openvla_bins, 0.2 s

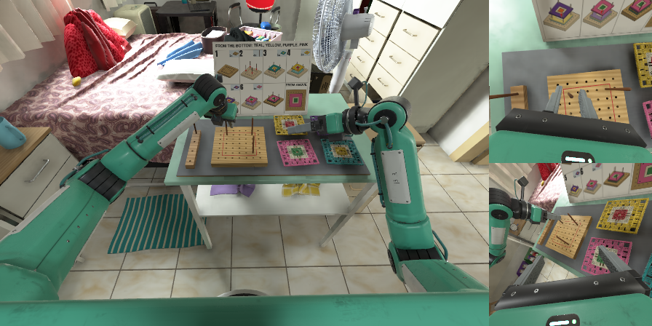R 175 -99 586, -67 3 74, 73 -15 67, 110. L -70 -150 753, 12 24 96, 97 20 -17, 34. Base. Camera 558, 0 -65 -76

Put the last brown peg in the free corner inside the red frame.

128 128 128 128 128 128 255 127 116 115 128 128 128 79 128 128 128
